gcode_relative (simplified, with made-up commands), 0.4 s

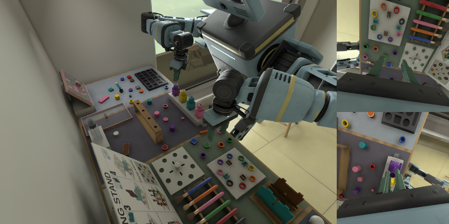R 345 -131 142, 10 -15 -98, -82 -58 0, 14. L 410 303 172, 0 0 -100, 100 10 0, 48. Base. Camera 728 602 666, -30 -67 -68, -90 43 -3

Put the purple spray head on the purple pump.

T1 G91 G1 X-0.5 Y-2.3 Z-9.2 A0.0 B0.0 C0.0 S8.1
